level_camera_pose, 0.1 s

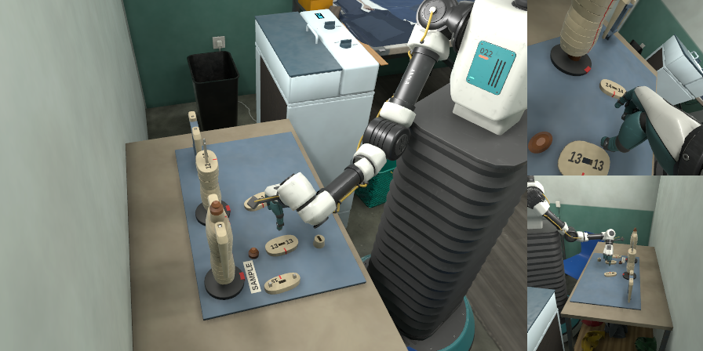R 31 920 823, 1 100 0, -32 0 95, 44, tips 15 7 124, 15 87 126, 6 44 74, -10 40 66, -22 39 59. Base. Camera 979, 0 68 73, 100 0 0
R508730456501600500468500595044t500500500i500500500m500500500r500500500l500500500 B500500500

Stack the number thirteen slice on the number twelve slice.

R507730456501600500468500595044l501500500 B511527538
